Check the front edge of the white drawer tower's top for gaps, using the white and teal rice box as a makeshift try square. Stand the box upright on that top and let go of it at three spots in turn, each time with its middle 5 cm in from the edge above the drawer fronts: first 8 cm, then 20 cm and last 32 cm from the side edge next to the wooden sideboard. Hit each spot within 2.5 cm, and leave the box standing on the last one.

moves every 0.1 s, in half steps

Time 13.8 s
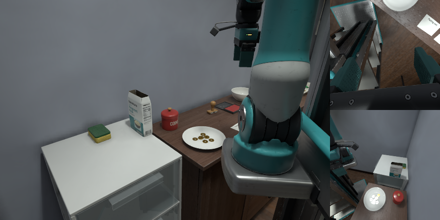C525 R566546430500600500513500599094e557472356

hold
R490502501500502500500
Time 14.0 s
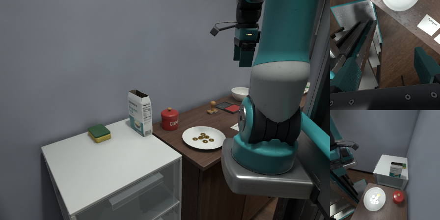C525 R565546430500600500513500599094e557472356

R473508503500508500500
R449516505500514500500
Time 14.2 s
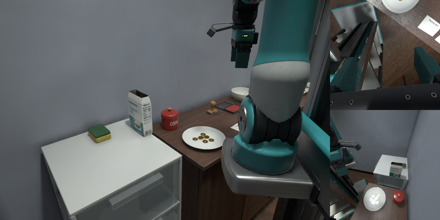C525 R562547430500600500517500599094e556472356

R428522509500518500500
R412526511500522500500
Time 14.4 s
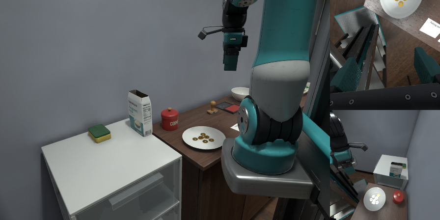C525 R553550431500600500524500597094e556473358

R402530511500526500500
R398530511500526502500
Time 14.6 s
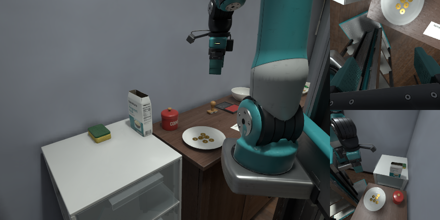C525 R542553432501600500533500594094e555473361

R398530511500526502500
R398530511500526500500
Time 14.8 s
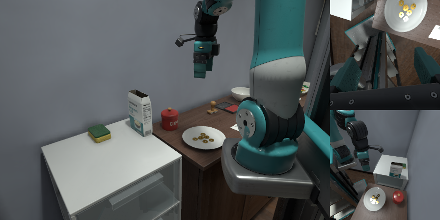C525 R531556434501600500543500590094e553473365

R397530513500526500500
R397530513502526502500
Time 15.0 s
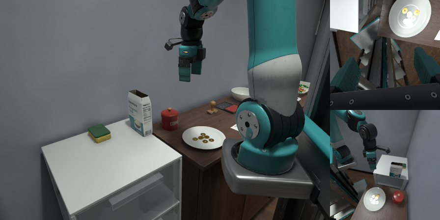C525 R520560435501600500551500586094e549475370

R400532511502526502500
R397532513500526502500
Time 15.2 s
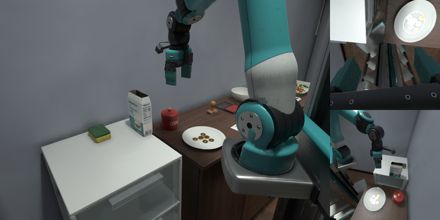C525 R509563436501600500560499580094e544476375

R395532513500528502500
R400530511500526502500
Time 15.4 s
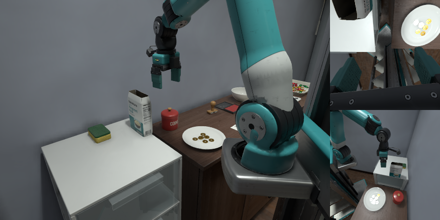C525 R498567437500600500568500574094e538479380

R397530513500526500500
R408528512500524500500
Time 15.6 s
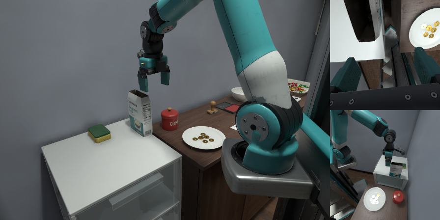C525 R487570439501600500574499567094e531482384

R424522508500520502500
R449514507500514502500
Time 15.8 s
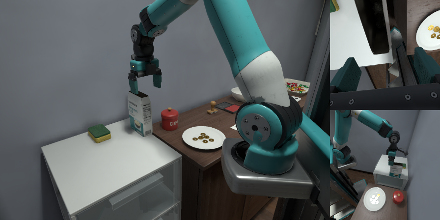C525 R479572439500600500579500562094e526485387

R477508503
hold
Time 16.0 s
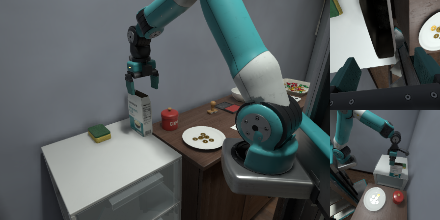C525 R478573440500600500580500561094e524487388

hold
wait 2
R492500511
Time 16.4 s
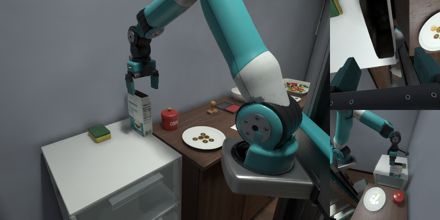C525 R478573440500600500579500561094e524487388

R483502522
R476518533
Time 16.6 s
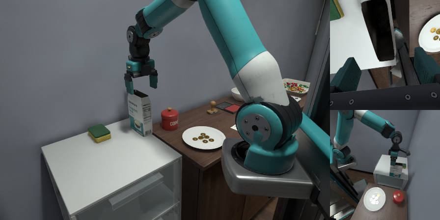C525 R476573442500600500579500561094e523488390

R473534535500498500484
R481554526
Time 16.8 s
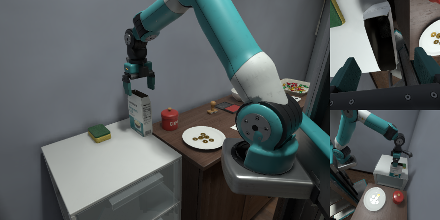C525 R473576446500600499579500561086e520492394

R491564511502500500468
R497558504502500500500
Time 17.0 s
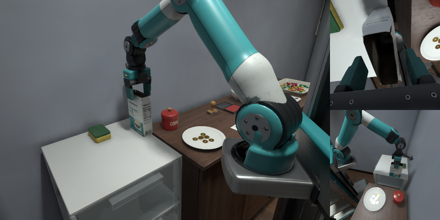C525 R472583447500600500579500561057e517495397

R500542500
R500522500
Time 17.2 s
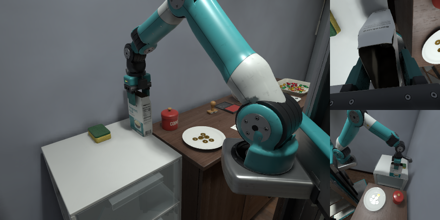C525 R472588447500600500579500561054e516497398

hold
hold
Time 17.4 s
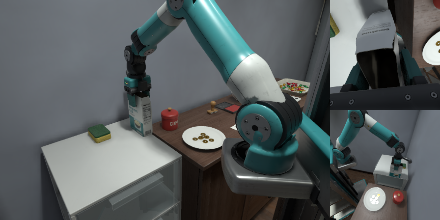C525 R472589448500600500579500561054e516497398

hold
hold
R500500500500500500496
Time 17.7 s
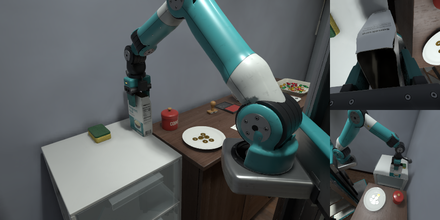C525 R472589448500600500579500561054e516497398

hold
R500500500500500500496
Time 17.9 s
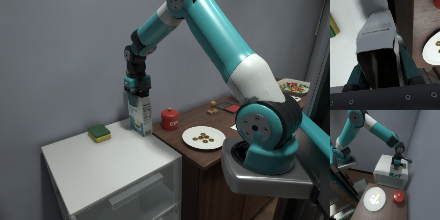C525 R472589448500600500579500561048e516497398

hold
R500500500500500500496
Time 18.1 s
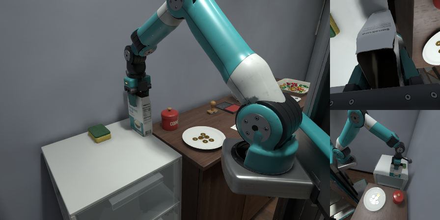C525 R472589448500600500579500561048e516497398

hold
R502490498500496500500
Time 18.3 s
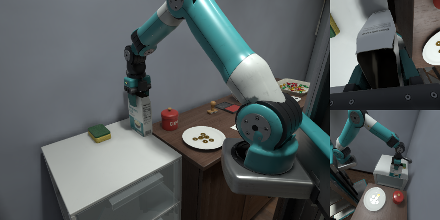C525 R472589448500600500579500562048e516497398

R503476496500492500500
R506466489500482500500
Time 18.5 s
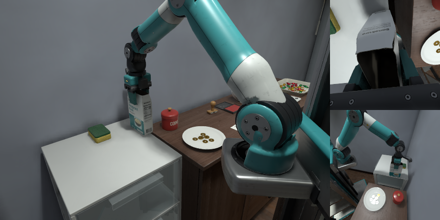C525 R472586447500600500576500565048e516496397

R509466477500470500500
R512476467500464500500
